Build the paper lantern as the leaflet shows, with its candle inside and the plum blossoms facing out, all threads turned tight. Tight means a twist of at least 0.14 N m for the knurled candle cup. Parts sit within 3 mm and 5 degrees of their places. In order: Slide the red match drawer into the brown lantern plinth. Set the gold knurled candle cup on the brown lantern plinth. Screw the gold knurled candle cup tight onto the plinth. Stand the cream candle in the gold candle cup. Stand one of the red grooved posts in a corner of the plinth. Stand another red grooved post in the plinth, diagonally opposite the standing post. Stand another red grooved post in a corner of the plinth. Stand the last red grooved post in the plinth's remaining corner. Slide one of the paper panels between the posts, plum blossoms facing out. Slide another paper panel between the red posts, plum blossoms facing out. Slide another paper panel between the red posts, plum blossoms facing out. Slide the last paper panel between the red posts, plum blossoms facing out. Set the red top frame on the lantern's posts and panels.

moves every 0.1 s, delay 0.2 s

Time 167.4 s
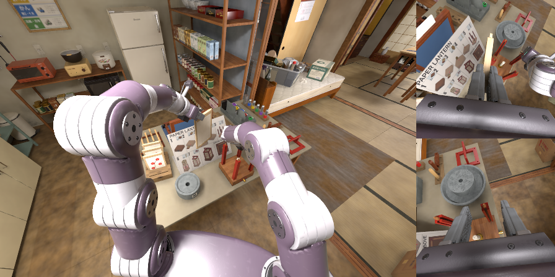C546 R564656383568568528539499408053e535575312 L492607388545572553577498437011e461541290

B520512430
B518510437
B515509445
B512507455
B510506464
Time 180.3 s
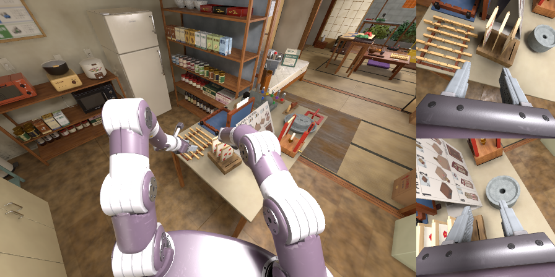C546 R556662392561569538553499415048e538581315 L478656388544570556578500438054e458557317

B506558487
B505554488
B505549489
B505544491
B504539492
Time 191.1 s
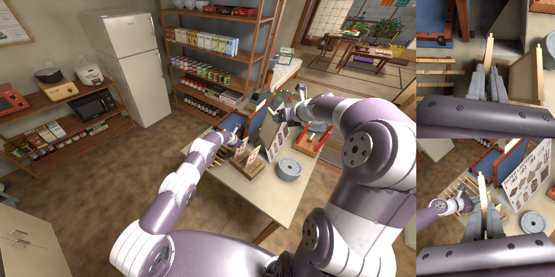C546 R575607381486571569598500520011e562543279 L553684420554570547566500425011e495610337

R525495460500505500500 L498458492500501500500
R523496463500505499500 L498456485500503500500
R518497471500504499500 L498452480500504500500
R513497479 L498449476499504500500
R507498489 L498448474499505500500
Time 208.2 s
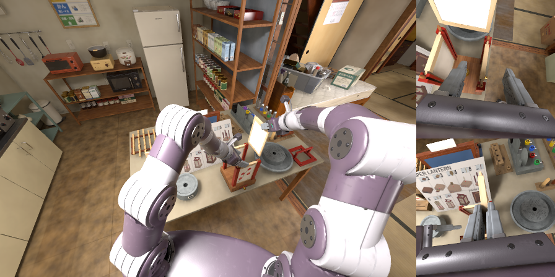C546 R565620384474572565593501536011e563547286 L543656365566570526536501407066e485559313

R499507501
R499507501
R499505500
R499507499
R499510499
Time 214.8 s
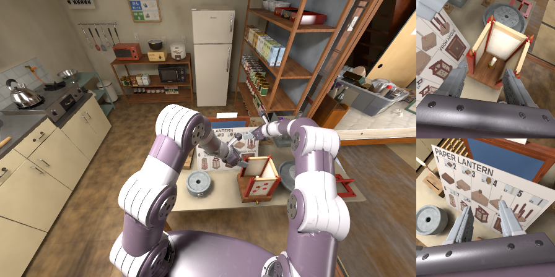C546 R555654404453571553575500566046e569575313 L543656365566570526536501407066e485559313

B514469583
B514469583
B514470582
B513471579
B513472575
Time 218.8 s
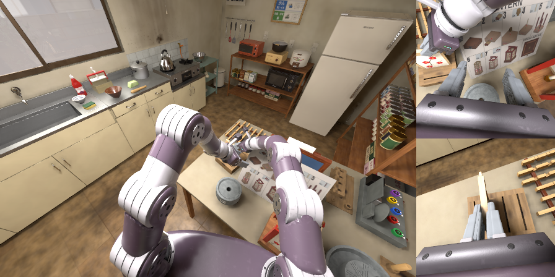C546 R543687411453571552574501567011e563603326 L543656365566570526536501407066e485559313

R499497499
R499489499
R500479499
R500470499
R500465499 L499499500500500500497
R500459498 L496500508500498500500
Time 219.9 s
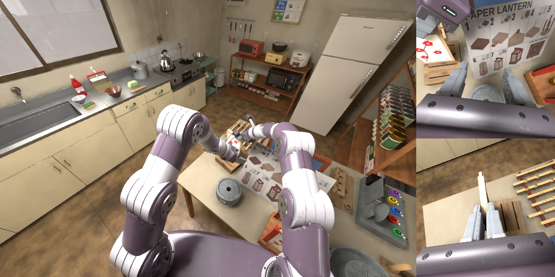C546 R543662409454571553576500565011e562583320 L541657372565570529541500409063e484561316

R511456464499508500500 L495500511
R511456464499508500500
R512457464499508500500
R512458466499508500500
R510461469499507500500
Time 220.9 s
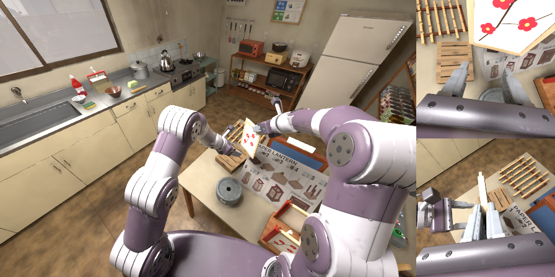C546 R555619379470571563591501542011e559545282 L537658382563570533547500412060e483565321

hold
hold
hold
B500499496
B499497489
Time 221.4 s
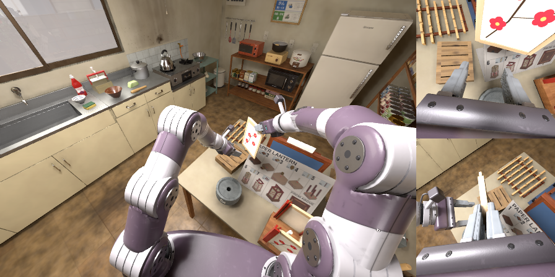C546 R555617377471571564592501540011e558543279 L537658382563570533547500412060e483565321

B499494481
B498491473
B498488465
B497486457
B496485450
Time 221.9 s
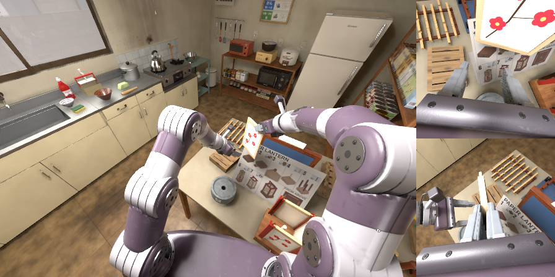C546 R556617376472572564592501540011e558543279 L537658382563570533547500412060e482565320

B495483444
B495481439
B495479433
B494478428
B494476423
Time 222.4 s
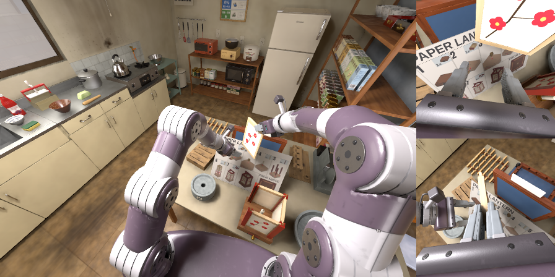C546 R556617376471571564592501540011e557543280 L537658382563570533547500412060e480565320

B494475421
B493474417
B492474415
B493474415
B493474416
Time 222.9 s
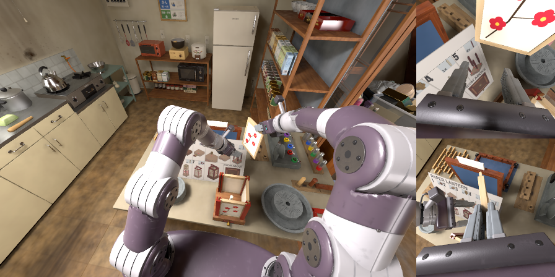C546 R555617376471572564592501540011e556543280 L537658381563570533547500412060e479565320

B493473415
B493474417
B493475418
B493476423
B494477426
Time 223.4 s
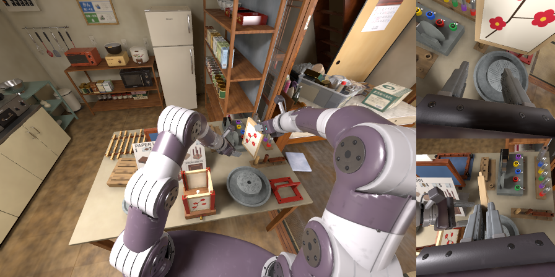C546 R555617376471571564592501540011e556543280 L537658381563571533547500412060e479565320

B495478429
B495480435
B495481440
B496483446
B497485453
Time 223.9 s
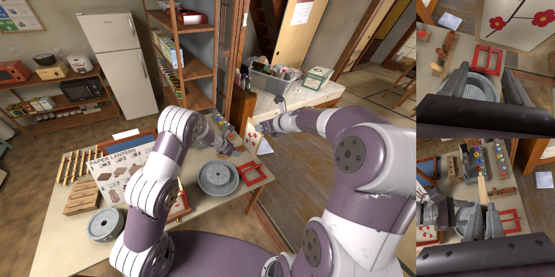C546 R555617377471571564592501540011e556543280 L537658382563571533547500412060e480565320

B497488460
B497490469
B498493476
B499495484
B500498492
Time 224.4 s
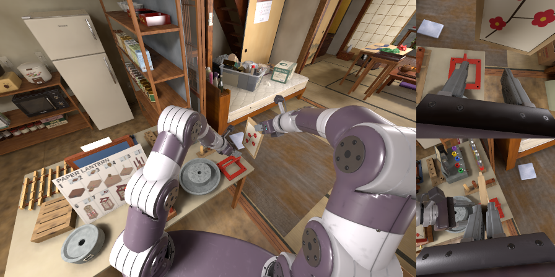C546 R555617377471571564592501540011e557543280 L537658382563571533547500412060e481565321

hold
hold
hold
hold
hold
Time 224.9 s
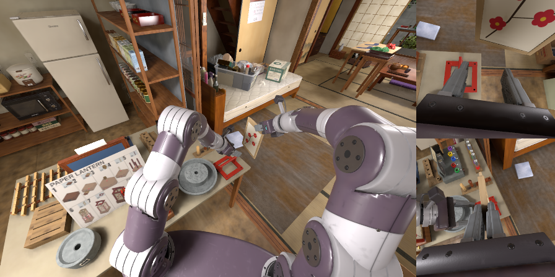C546 R555617377471571564592501540011e559543279 L537658382563570533547500412060e483565321

hold
hold
L498508503500499500500
L496518506500498500496
L494530511500497500500
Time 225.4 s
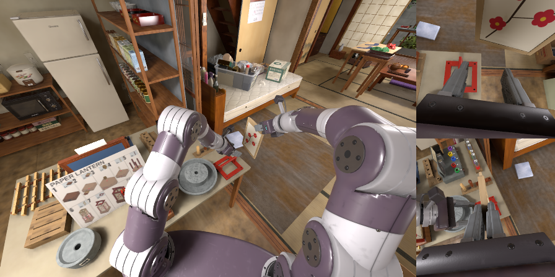C546 R555617377471571564592501540011e558543279 L537658382563570533547500412060e483565321

L492537515500497500497
L491543517500496500500
L490547518501495500500
L489549518501495500500
L490548518501495500500
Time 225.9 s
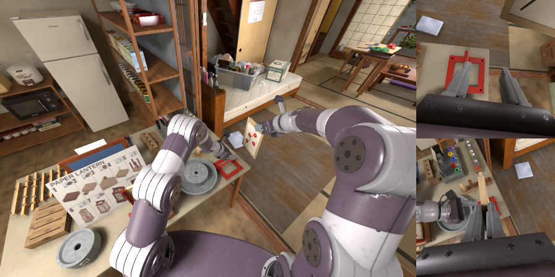C546 R555617377471571564592501540011e558543279 L534677389561571536552499414052e484577329

L490548519500495500500
L491548519500495500497
L499542518501496500500
L508535516
L512524512
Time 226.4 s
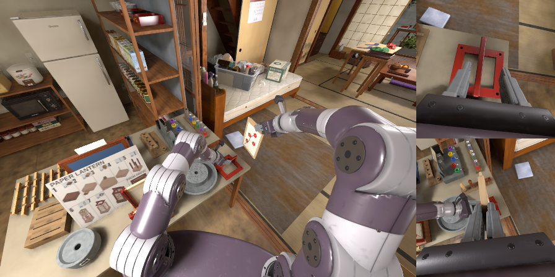C546 R555617377471571564592501540011e558543279 L529703399558571540558499419049e484602339

L511514509
L506506505
hold
hold
hold
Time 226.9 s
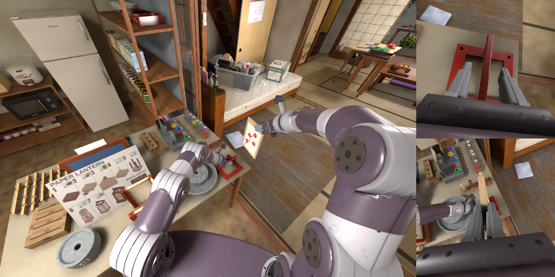C546 R555617376471571564592501540011e558543278 L534713405557571542559500419049e486617340

hold
L503502501
L506506503
L507507503
L506505502500499501500
L503502501
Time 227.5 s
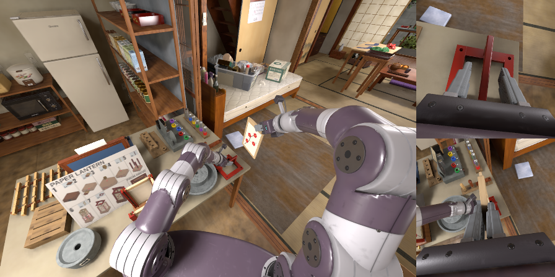C546 R555617377471571564592501540011e558543279 L535714406557571542559500419049e487620340

hold
hold
L499499499500500499460
L499499499500500499460
L499499499500500500462
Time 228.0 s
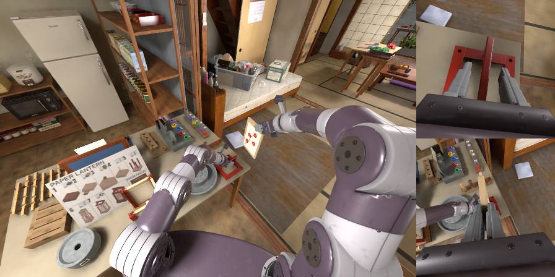C546 R555617376471571564592501540011e558543279 L537716406556571542560500420049e488622340

hold
L500500499
hold
L500499499
L500491499
L503483499
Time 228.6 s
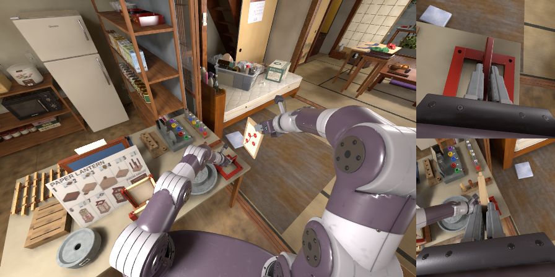C546 R555617377471571564592501540011e559543279 L537716407557571542560500420014e488622340

L517481500
L528484501
L520475505500499500500
L502461510501497500500
L487454511500497500500
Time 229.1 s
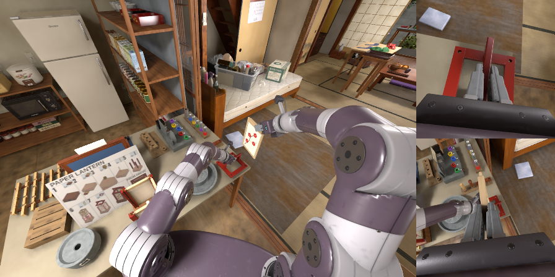C546 R555617376471571564592501540011e558543278 L545709407556571542560500420014e491618339

L478453510500497500500
L475453511500496500500
L474452511500496500500
L475454511500497500500
R498499499 L475453511500497500500
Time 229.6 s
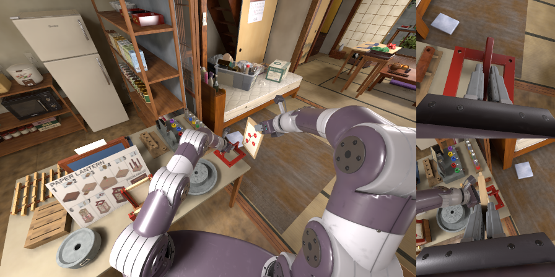C546 R555617376471571564592501540011e559543278 L537685414553571546565500424014e488600339

R491498498500499500500 L474453511499496500500
R482498498500498500500 L474452511500496500500
R471497497500497500500 L474454511500496500500
R463496497500496500500 L475454511500496500500
R456496497500495500500 L474453512500496500500
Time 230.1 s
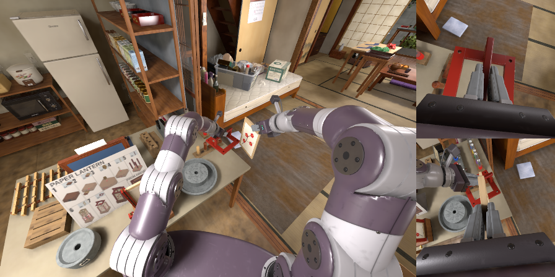C546 R550617376470572563591501542011e557543278 L524661420550571549570500429014e479583336

R452496497501494500500 L475453512500496500500
R450496497501494501500 L475454512500497500500
R450495497500494501500 L475453512500497500500
R451495497500495501500 L473456510500496500500
R452495497500495501500 L469459509500496500500
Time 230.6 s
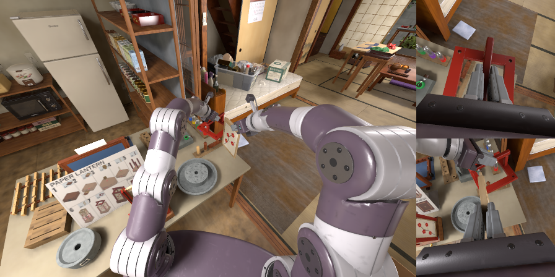C546 R527615375465572560587500550011e551542277 L511637427547571552575499433014e472573332

R457496497500495500500 L466470506
R463497497500495500500 L465481502500499500500
R472497498500496501500 L471490500501499500500
R481497498 L480495499
R491497498 L491498498
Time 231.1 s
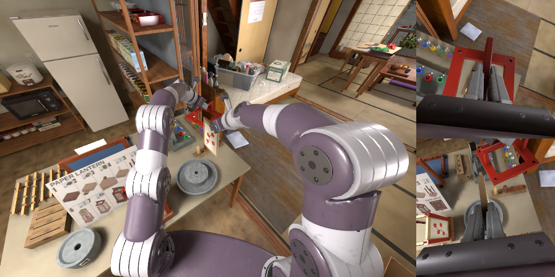C546 R504614374460572557582500557011e545543279 L494621430545571554578499437014e465569331

R498498498 L498498498
hold
hold
hold
hold
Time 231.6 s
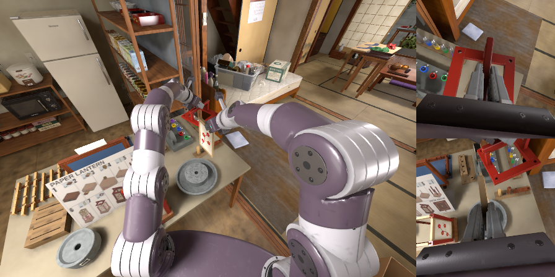C546 R501613374459572556582501558011e543544280 L490621430544571554578499437014e462568330

R501499498
L502498497
hold
hold
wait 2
B498502500
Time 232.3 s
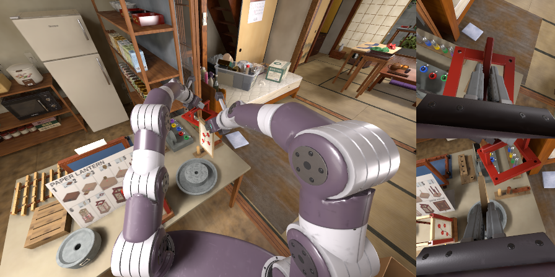C546 R501613374459572556582501558011e543544280 L490620430545571554578500437014e462568330

R501499498 B494506500
B487513500
B480519501
B474526501
B468532501
L497499498 B463537501
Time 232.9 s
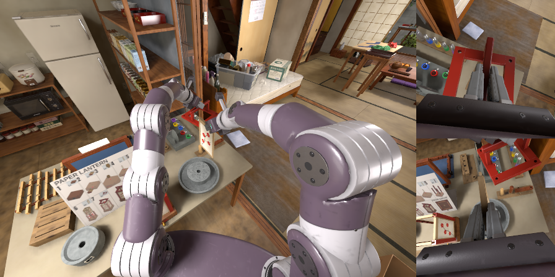C546 R500613373459572556582502558011e542543278 L490621429544571554578500437014e460568328

B458542501
B455545501
B452548501
B451549501
B450550501
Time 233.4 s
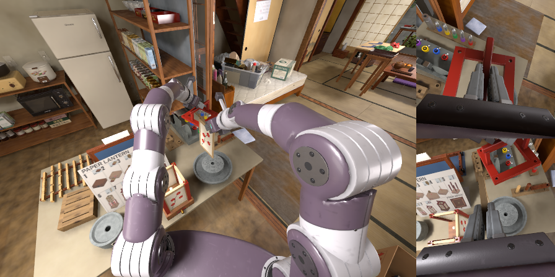C546 R501613374459572556582501558011e542543279 L490621430544571554578500437014e461568329

B450550502
B451549502
B454545501
B457542501
B461538501
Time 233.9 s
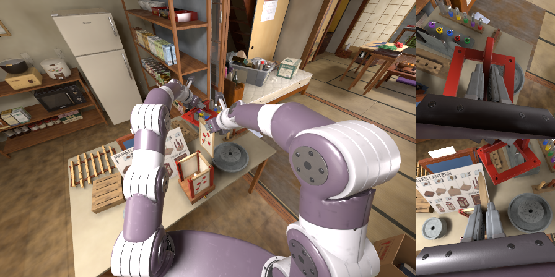C546 R501613374459572556582501558011e543544280 L490621430545571555578499437014e462568330

B467533501
B472528501
B478522501
B485515500
B492508500
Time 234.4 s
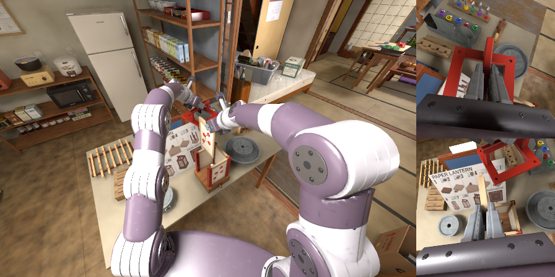C546 R501613375459572556582501558011e544544281 L491621430545571555578499437014e463569331

hold
hold
hold
hold
hold
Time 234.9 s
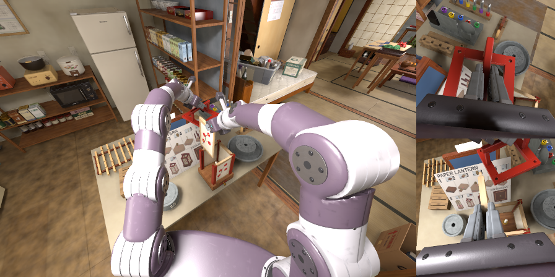C546 R501613374459572556582501558011e543544280 L491621430544571554578500437014e462569330

hold
hold
hold
R503507498
R504514497
